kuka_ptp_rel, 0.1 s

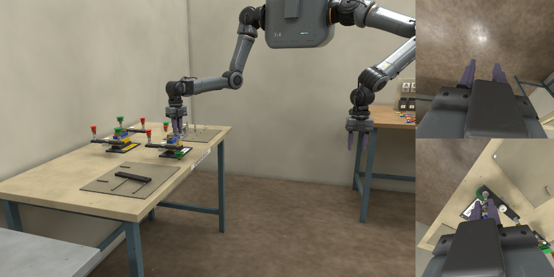R joints 17 6 23 76 -19 -94 -73, 500 -414 157, -1 0 -100, 92 -39 -1, 16. L joints 38 69 -80 108 -54 -27 135, 301 371 137, 0 0 -100, 30 -96 0, 41. Torso joints 704. Base. Camera 1645 549 544, -79 -54 -28, -56 83 -3

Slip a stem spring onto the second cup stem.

R: PTP_REL {A1 0.14, A2 0.21, A3 -0.02, A4 -0.58, A5 0.01, A6 0.41, A7 -0.03}
R: GRIP(6.8)
